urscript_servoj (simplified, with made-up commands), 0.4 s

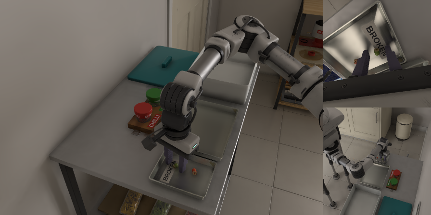R joints 15 107 -88 117 -74 85 9, 544 301 18, 0 -1 -100, 100 5 0, 35. Torso joints 504. Base. Camera 224 698 616, 54 -58 -62, -74 -68 -1
servoj([0.2659, 1.8602, -1.5367, 2.0441, -1.2941, 1.4765, 0.1488])
rq_move(173)
set_torso([0.504])
set_base([0.000, 0.000, 0.0000])

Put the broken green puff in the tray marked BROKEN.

servoj([0.2714, 1.8858, -1.4943, 2.0294, -1.2521, 1.5057, 0.1383])
rq_move(162)
set_base([0.000, 0.000, -0.0001])
